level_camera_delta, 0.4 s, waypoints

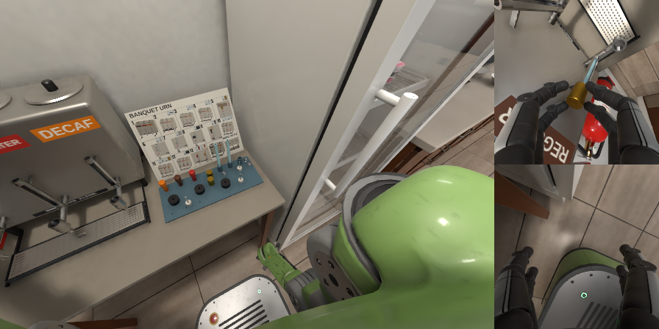R 130 1084 198, 15 99 4, 79 -9 -61, 126, tips 18 -74 147, 18 74 147, -18 74 147, -18 -74 147. L -736 359 180, -22 89 40, -25 34 -90, 24, tips 18 20 147, 18 -20 147, -18 -20 147, -18 20 147. Base. Head -26 50. Camera 1406, 0 77 64, 100 0 0

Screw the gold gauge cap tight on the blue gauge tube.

R500500500t500500500i500500500m500500500r500500500 L500500500523407458501t500500500i500500500m500499500r500500500 B500500500
